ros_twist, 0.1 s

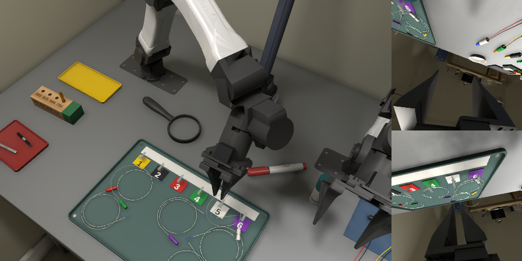R 307 77 77, 70 4 -72, -3 100 2, 14. L 279 297 128, 85 -2 -53, -7 99 -15, 75. Camera 630 250 764, -49 -35 -80, -57 82 -1

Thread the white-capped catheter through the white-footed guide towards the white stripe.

right_twist: {linear: {x: -0.017, y: -0.063, z: 0.091}, angular: {x: -0.05, y: 0.13, z: 0.52}}
right_gripper: {position: 0.029}
left_twist: {linear: {x: 0.000, y: 0.000, z: 0.000}, angular: {x: 0.00, y: 0.00, z: 0.00}}
left_gripper: {position: 0.075}
